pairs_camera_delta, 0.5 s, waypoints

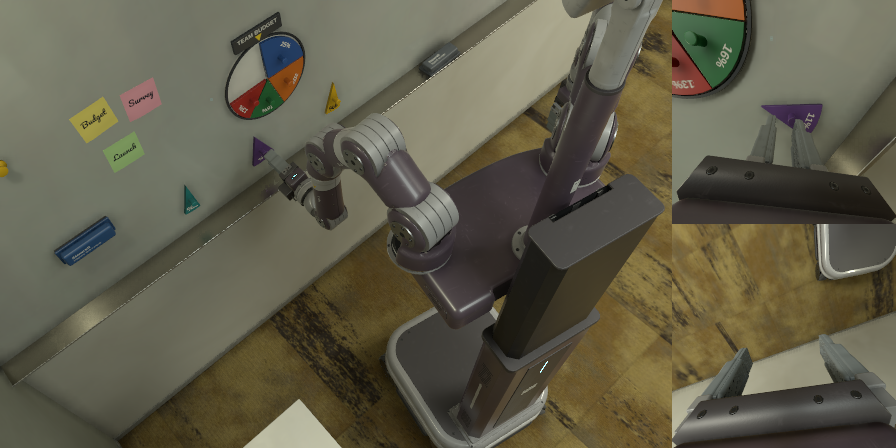R 627 -286 1747, 6 52 85, -87 45 -21, 94. L -160 -165 1634, -66 -63 41, 23 36 91, 24. Base. Camera 2237, -6 -51 -86

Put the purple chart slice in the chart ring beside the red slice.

R: position x=+0 y=+0 z=+0 rotation rx=+0.1 ry=+0.0 rz=+0.0 | L: position x=-3 y=+5 z=+14 rotation rx=+5.5 ry=+5.4 rz=-3.6 | base forward=+0 left=+0 turn_left=+0.0
